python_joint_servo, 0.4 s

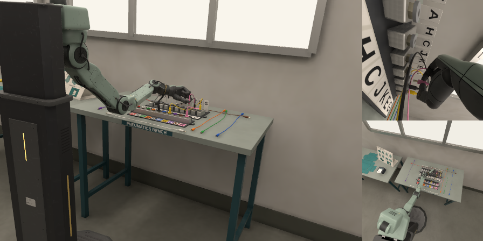R joints 8 42 62 -63 -54 -8, 832 -302 947, -4 -93 -37, 99 -9 14, 0, tips 22 42 128, 25 67 130, 8 54 76, -14 51 67. Torso joints 550. Base. Camera -906 -833 1400, 90 31 -31, 34 -94 7
arm.servo_j([0.133, 0.737, 1.075, -1.096, -0.936, -0.137])
arm.gripper.move(0.000)
arm.move_thumb(0.022, 0.042, 0.128)
arm.move_index(0.025, 0.067, 0.130)
arm.move_middle(0.008, 0.054, 0.076)
arm.move_ring(-0.014, 0.051, 0.067)
torso.move(0.550)
base.move(0.000, 0.000, 0.000)

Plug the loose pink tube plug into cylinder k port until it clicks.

arm.servo_j([0.135, 0.730, 1.060, -1.109, -0.924, -0.114])
arm.move_thumb(0.025, 0.060, 0.119)
arm.move_index(0.028, 0.050, 0.120)
